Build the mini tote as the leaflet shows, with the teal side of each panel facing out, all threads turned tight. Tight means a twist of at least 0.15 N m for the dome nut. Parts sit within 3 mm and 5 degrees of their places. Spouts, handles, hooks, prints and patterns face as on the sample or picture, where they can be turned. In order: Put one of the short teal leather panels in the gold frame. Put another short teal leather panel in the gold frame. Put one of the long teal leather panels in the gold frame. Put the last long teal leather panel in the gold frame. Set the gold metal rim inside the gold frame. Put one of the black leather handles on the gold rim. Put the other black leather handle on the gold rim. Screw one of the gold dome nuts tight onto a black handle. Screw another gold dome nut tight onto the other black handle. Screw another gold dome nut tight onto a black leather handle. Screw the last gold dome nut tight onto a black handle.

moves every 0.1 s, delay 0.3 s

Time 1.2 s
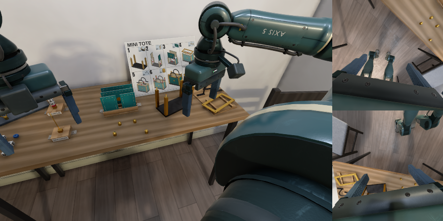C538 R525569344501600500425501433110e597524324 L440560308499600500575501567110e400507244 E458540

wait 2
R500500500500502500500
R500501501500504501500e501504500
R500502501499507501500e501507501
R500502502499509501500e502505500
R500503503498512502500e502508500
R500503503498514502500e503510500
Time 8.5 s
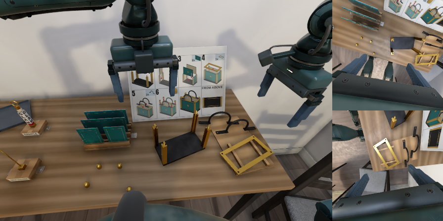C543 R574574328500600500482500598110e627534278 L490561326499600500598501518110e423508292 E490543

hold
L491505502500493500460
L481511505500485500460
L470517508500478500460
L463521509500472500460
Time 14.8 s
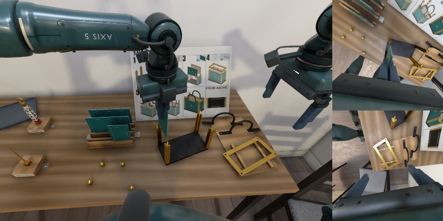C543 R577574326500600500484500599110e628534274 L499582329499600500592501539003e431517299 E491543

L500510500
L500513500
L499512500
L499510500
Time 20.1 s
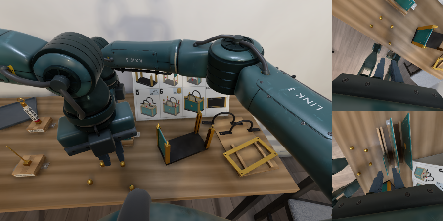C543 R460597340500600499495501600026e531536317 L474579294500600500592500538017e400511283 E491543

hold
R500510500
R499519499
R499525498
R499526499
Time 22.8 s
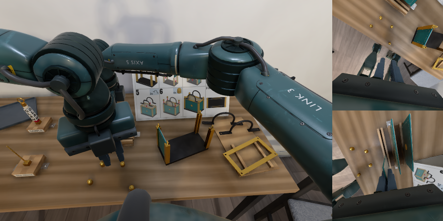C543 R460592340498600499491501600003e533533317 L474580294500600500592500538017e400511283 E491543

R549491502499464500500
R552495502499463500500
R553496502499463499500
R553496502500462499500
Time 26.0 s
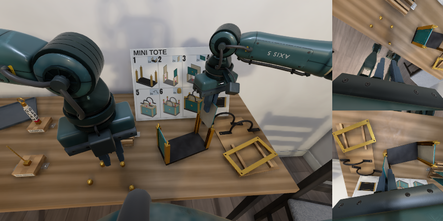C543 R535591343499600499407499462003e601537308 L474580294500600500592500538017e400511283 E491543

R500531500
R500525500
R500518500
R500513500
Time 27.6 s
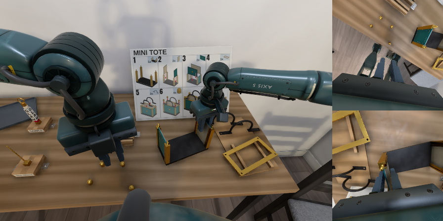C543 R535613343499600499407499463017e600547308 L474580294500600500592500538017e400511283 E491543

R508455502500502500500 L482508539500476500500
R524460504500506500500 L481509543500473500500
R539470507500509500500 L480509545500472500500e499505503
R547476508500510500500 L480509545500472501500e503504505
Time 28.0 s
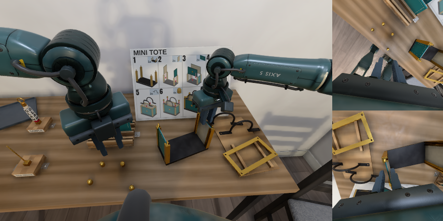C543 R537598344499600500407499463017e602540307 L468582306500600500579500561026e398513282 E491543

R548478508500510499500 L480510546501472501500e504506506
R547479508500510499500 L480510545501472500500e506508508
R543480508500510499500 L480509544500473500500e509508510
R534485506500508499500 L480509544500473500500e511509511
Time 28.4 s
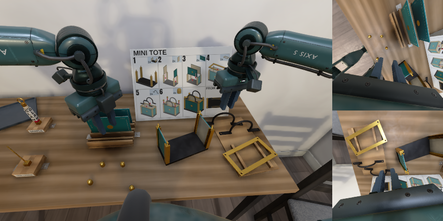C543 R553588346499600500403499475017e610537301 L460586323499600499551501586026e398516283 E491543

R523490504500505500500 L481511542501474501500
R512494502500503500500 L486514533501480501500
L491518522501486500500
L495519512501493500500
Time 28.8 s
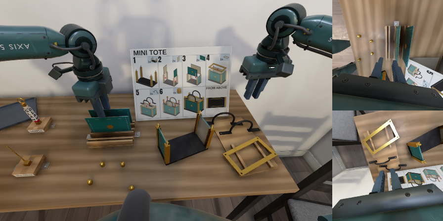C543 R569581349500600500401500488017e617535293 L451590343500600499512501599026e402519288 E491543

L498517505500497500500
L500510501
hold
hold
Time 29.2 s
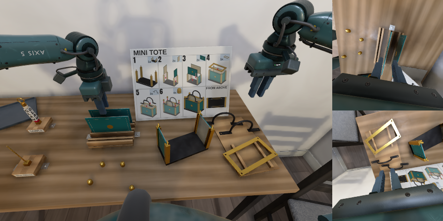C543 R571579350500600500401500490017e618535292 L448597351499600500494500600026e405524291 E491543

L500500500
hold
L500504500
L501512499
L500519499
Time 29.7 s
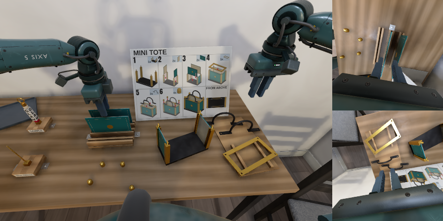C543 R571579350500600500401500490017e618535292 L448599352499600500494500600026e406526292 E491543

L500523499
L500522499
L500519499
L500513500
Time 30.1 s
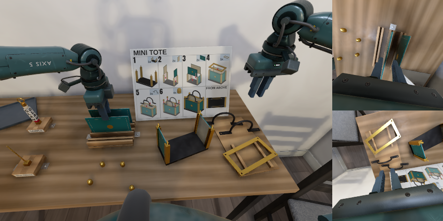C543 R571579350500600500401500490017e618535292 L448605351499600500494500600026e406528292 E491543

L500506500
hold
hold
L500500500500500500474
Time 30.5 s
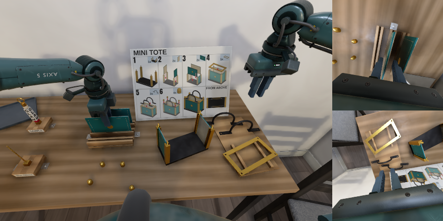C543 R571579350500600500401500490017e618535292 L448612351499600500494500600026e406532293 E491543

hold
hold
hold
hold
hold
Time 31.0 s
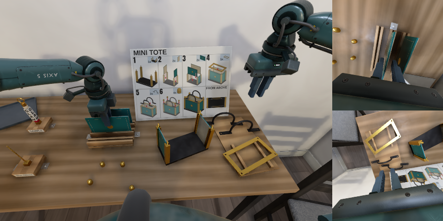C543 R571579350500600500401500490017e618535292 L448612351499600500494500600017e406532293 E491543

hold
hold
L500489500
L500477500
L500463500e498479495
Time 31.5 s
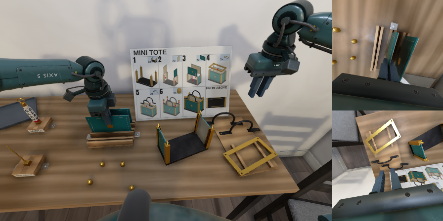C543 R571579350500600500401500490017e618535292 L448612351499600500494500600003e406532293 E491543

L501455500e499475494
L504450499
L510452497500499500500
L523459493500497500500
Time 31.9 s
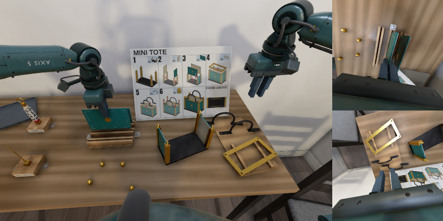C543 R571579350500600500401500490017e618535292 L448600351499600500494500600003e406527292 E491543

L536469489500496500500
L544481486500494500500
L548491485500493500500
L550495484500494500500e528489508
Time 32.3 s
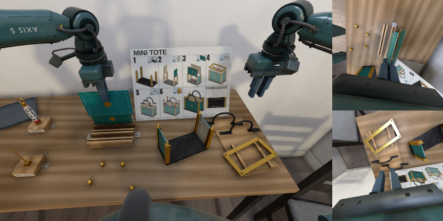C543 R571579350500600500401500490017e618535292 L455581349499600500491500600003e407518290 E491543

L550496484500494500500e530489507
L549496484500493500500
L550496484500493500500
L550495484500494499500
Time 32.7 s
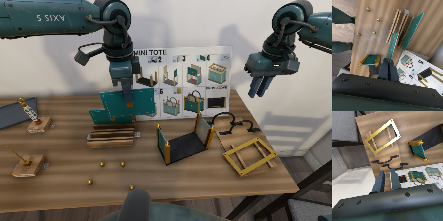C543 R571580350500600500401500490017e618535292 L476577342499600500482499598003e418513293 E491543

L549495484500494499500
L549495485500493499500
L548497485500494500500
L542500487500495500500
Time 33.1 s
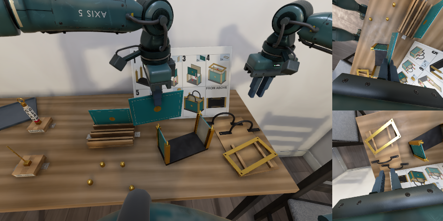C543 R571580350500600500401500490017e618535292 L497575335499600500472499596003e432510296 E491543

L534505489500496500500
L520512493500497500500
L508516497
L502511500
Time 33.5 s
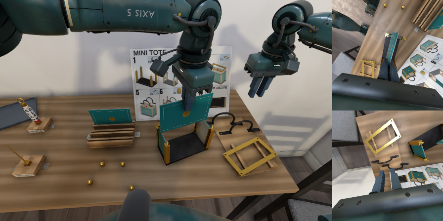C543 R571580350500600500401500490017e617535292 L517575329499600500463499593003e448509297 E491543

L500503500500500499500
hold
hold
hold
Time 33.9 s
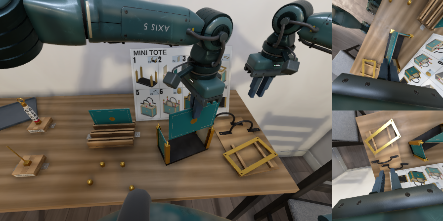C543 R571580350500600500401500490017e618535292 L521580328499600500462499592003e453512297 E491543

hold
L500505500
L500510500
L500513500e502503501
L500512500
L500510500
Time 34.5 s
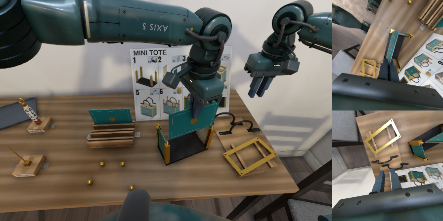C543 R571580350500600500401500490017e618535292 L520580328499600500462499592003e453512298 E491543

L500508500
hold
hold
L500500500
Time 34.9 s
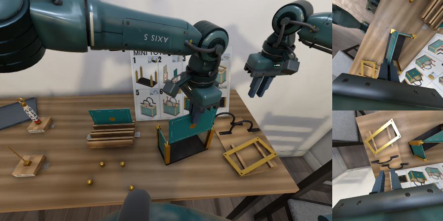C543 R571580350500600500401500490017e618535292 L521585328499600500462499592003e453514298 E491543

hold
L500502500
L500510500
L500519500
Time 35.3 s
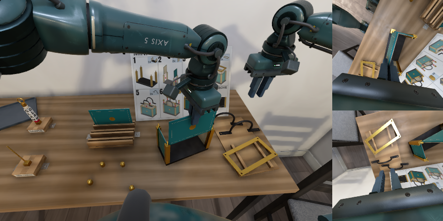C543 R571580350500600500401500490017e618535292 L520586328499600500462499592003e453514298 E491543

L500527500
L500531500
L500532500
L500531500
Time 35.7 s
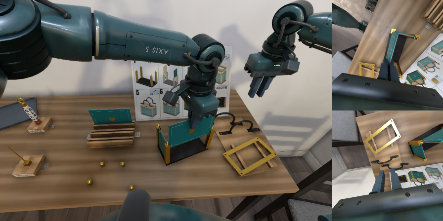C543 R571580350500600500401500490017e618535292 L520592328499600500462500592003e454517299 E491543

L500525500
L500518500
L500513500
L500510500
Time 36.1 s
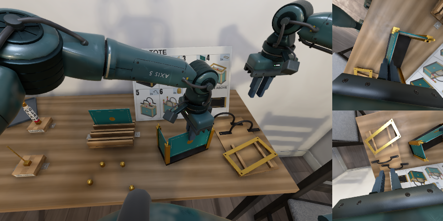C543 R571580350500600500401500490017e618535292 L520606328499600500462500592003e455524301 E491543

L500505500
L500501500500500500513
L500500500
hold
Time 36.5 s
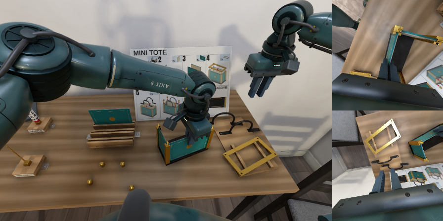C543 R571580350500600500401500490017e618535292 L520611328499600500462499592003e456528302 E491543

hold
hold
hold
L500489500
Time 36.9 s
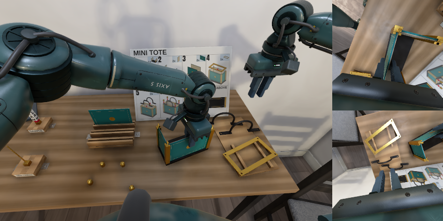C543 R571580350500600500401500490017e618535292 L520611328499600500462500592016e456528302 E491543

L499476501500499500500
R500500500 L496463502500496500500
L491457504500490500509
L479466510500477500500e483474494
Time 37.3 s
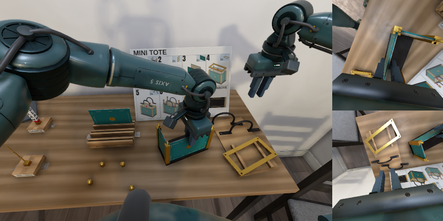C543 R571580350500600500401500490017e618535292 L520608328499600500462500592016e455527301 E491543

L468480515499464500500
L463492517499459500500
L462498517500458500500
L463501517500459500500
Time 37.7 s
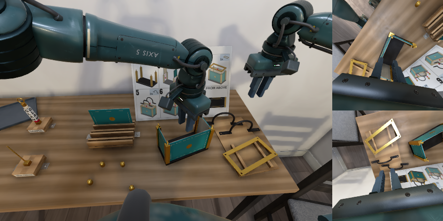C543 R571580350500600500401500490017e617535292 L514593331499600501440499580025e450517300 E491543

L462500517500458501500
L462500518500458501500
L462500517500458500500
L462500517500458500500e485493495
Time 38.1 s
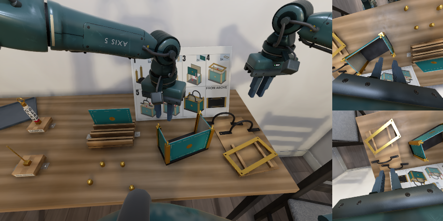C543 R571579350500600500401500490017e618535292 L497592338500600500404500529025e440512298 E491543

L463500517500459500500
L463500518500459500500e483503498
L462500518500458501500e480508499
L462500517500459501500e480511500
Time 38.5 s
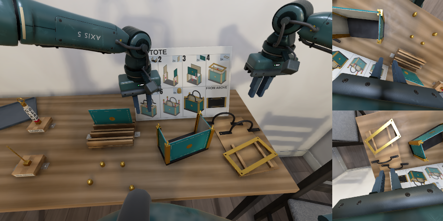C543 R571579350500600500401500490017e618535292 L481591346500600500406500467025e432510296 E491543

L463500517500459500500e483509499
L462501517500458500500e483512499
L463501517500460501500e486512499
L469506515500466500500e489514501
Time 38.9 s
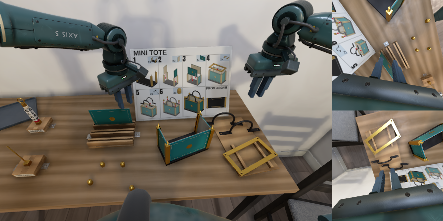C543 R571580350500600500401500490017e618535292 L465591354499600500443500418025e424512295 E491543

L476512511500473500500e492515502
L485517506500483501500
L494517503501493501500
L499511501501498500500
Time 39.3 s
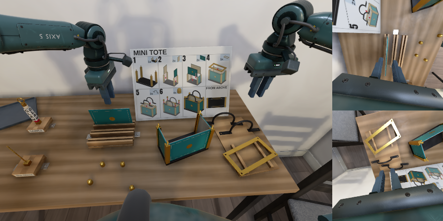C543 R571579350500600500401500490017e618535292 L450593360499600500495500400025e418518295 E491543

L500504500
hold
hold
L500508500
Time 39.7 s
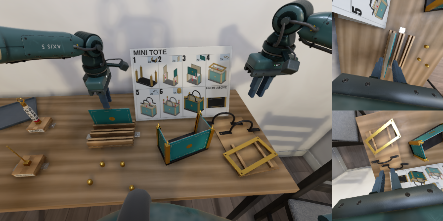C543 R571579350500600500401500490017e618535292 L447599361499600501506501400025e416522296 E491543

L500516500
L500522500
L500522500
L500520500
L500517500
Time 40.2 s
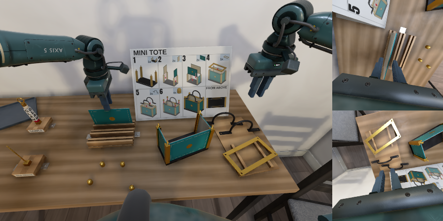C543 R571579350500600500401500490017e618535292 L447602362499600501506501400025e417524297 E491543

L500510500
L500503500
hold
L500500500500500500474
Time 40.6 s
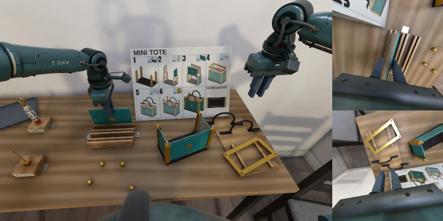C543 R571579350500600500401500490017e618535292 L447611362499600501506501400025e417529298 E491543

hold
hold
hold
hold
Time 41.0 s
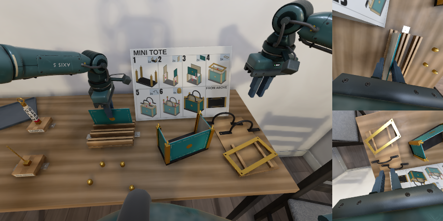C543 R571579350500600500401500490017e618535292 L447612362499600501506501400017e417529298 E491543

hold
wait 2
L500489500
L501477500500501500500
L505464499500506500500
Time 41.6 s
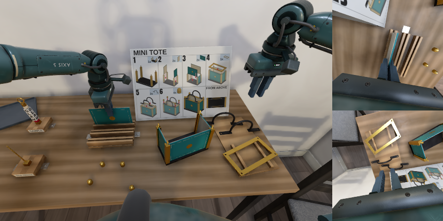C543 R571579350500600500401500490017e618535292 L447612362499600501506501400003e417529298 E491543

L510458498500513500500
L520463496500524500500
L529474493499534500500
L533483492499540500500
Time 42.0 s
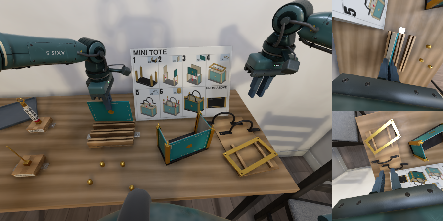C543 R571579350500600500401500490017e618535292 L449600361499600501500501400003e417524297 E491543

L533487492500541500500
L532490492500540500500
L533490492500540500500
L533490492500540500500
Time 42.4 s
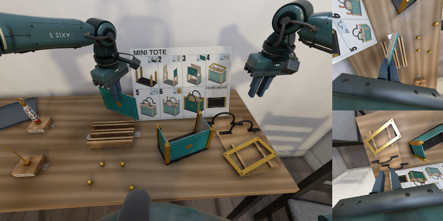C543 R571579350500600500401500490017e617535292 L461590358499600500450500413003e420519297 E491543

L533489492500540500500
L533489492500540500500
L533490492500540500500e519498503
L532490492500540500500e520497502
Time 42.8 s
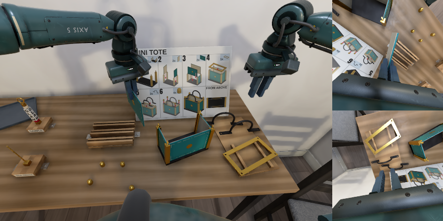C543 R571579350500600500401500490017e618535292 L475585355499600500410499457003e426518298 E491543

L532489492500540500500
L533489492500540500500
L532489492500540500500
L533490492500540500500
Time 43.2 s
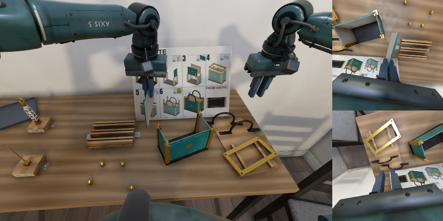C543 R571580350500600500401500490017e618535292 L489581351499600501401499516003e434517299 E491543

L532491492499539500500
L530495493499537500500
L525500494500532500500
L516508496500520500500
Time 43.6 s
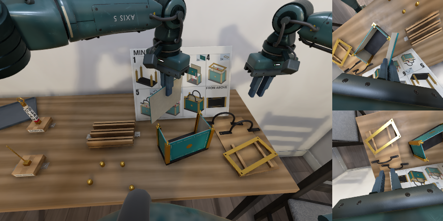C543 R571579350500600500401500490017e618535292 L504576348499600501428498569003e444518300 E491543

L507513498500510499500
L502510500
hold
L500500500
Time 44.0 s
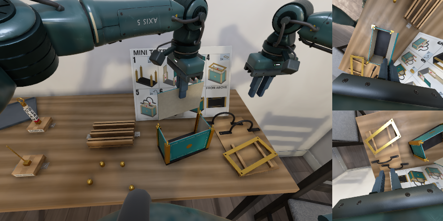C543 R571579350500600500401500490017e617535292 L513577345498600500460499592003e453520300 E491543

hold
L500501500
L500505500
L501510499
L500512499500500501500
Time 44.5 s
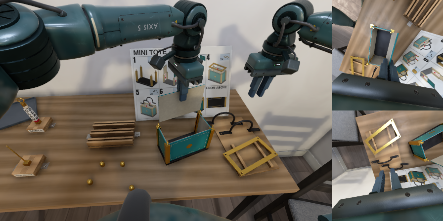C543 R571579350500600500401500490017e618535292 L513579345499600500461499592003e453521301 E491543

L500511500
L500510500
L500508500
L500504500
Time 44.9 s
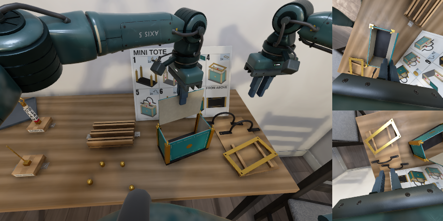C543 R571579350500600500401500490017e618535292 L513583345498600500461499592003e453523301 E491543

hold
L500500500
hold
L500502500
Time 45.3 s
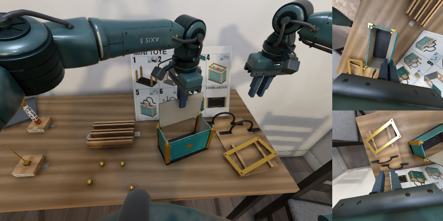C543 R571579350500600500401500490017e618535292 L513586345498600500461499592003e453525301 E491543

L500510500
L500519500
L500527500
L500531500
L500532500
L500531500
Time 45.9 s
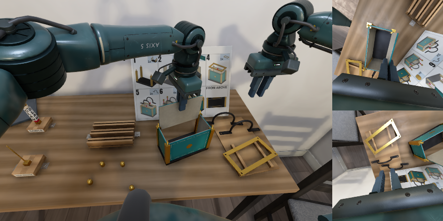C543 R571579350500600500401500490017e618535292 L513590345498600500461499592003e453527302 E491543

L500525500
L500518500
L500513500
L500510500
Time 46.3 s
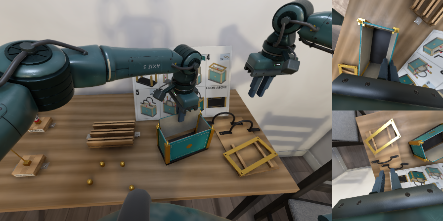C543 R571579350500600500401500490017e618535292 L513604345498600500461499592003e453534303 E491543

L500506500
L500502500501500500513
hold
hold
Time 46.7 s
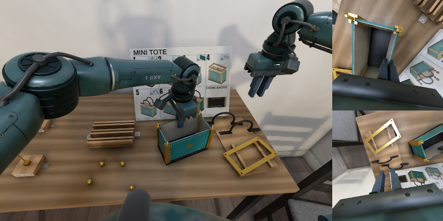C543 R571579350500600500401500490017e618535292 L513610345498600500461499592003e454538303 E491543

hold
hold
hold
hold
